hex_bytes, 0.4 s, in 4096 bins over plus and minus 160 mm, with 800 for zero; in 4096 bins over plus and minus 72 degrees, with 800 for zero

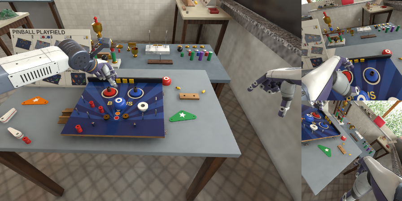R 362 326 340, 0 100 0, -32 0 95, 72, tips 15 -12 123, 15 106 123, 6 43 75, -10 40 66, -21 39 59. L -159 393 532, 45 89 2, 24 -10 -97, 58, tips 15 -11 125, 23 -84 126, 6 -84 126, -10 -40 66, -21 -40 59. Base. Head -13 44. Camera 1333, 0 70 72, 100 0 0

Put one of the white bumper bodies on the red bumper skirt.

800800800800800800408800800800800800800800800800800800800800800800A89B1D97585765B8227878027FB8008008058008008068018017FF8177FD80D7FE800800800800800
